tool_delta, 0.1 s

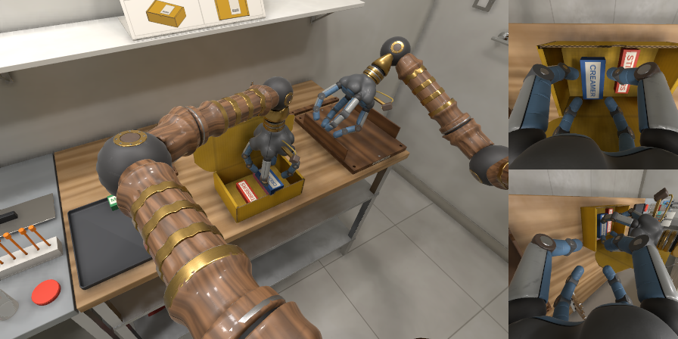R 252 564 757, -62 70 -35, -78 -50 38, 64, tips 0 -42 179, 42 0 179, 0 42 179, -42 0 178. L 68 675 653, 0 100 0, -26 0 -97, 74, tips 0 47 178, 48 -2 179, 1 -47 178, -47 2 178. Base. Camera 1607, 2 72 70, 100 -3 0

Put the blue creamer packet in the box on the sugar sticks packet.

R501499500500500500501t500499500i500500500m500500500r500500500 L488513471500500499523t500514500i514502500m499487500r486498501 B500500500
